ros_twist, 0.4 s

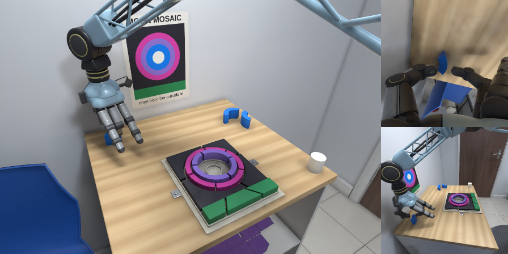R 835 269 52, 0 0 -100, -91 -42 0, 30, tips 0 -28 158, 30 125 157, 0 25 160, -30 124 157. Base. Camera 161 209 470, 80 -25 -55, -30 -95 -1

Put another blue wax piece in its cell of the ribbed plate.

twist: {linear: {x: 0.001, y: 0.000, z: -0.027}, angular: {x: 0.00, y: 0.00, z: 0.00}}
gripper: {position: 0.017}
thumb: {thumb_x: 0.000, thumb_y: 0.011, thumb_z: 0.001}
index: {index_x: 0.000, index_y: 0.000, index_z: 0.000}
middle: {middle_x: 0.000, middle_y: -0.015, middle_z: 0.000}
ring: {ring_x: 0.000, ring_y: 0.000, ring_z: 0.000}
cmd_vel: {linear: {x: 0.000, y: 0.000}, angular: {z: 0.000}}
